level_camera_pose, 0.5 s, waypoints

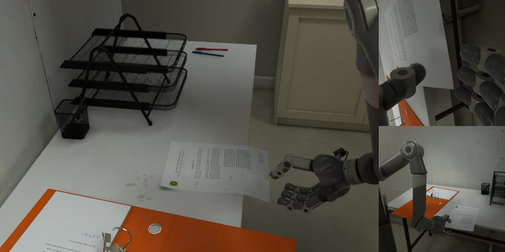R 238 738 791, -72 56 40, 50 83 -26, 40, tips 0 -33 175, 30 30 178, 0 31 178, -30 30 178. Camera 752, -1 57 82, 100 1 0
R559685448428556540550583474040t500500500i500500500m500500500r500500500

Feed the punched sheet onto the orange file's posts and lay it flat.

R554689451419538544534592482039t500501500i500498500m500499500r500499500
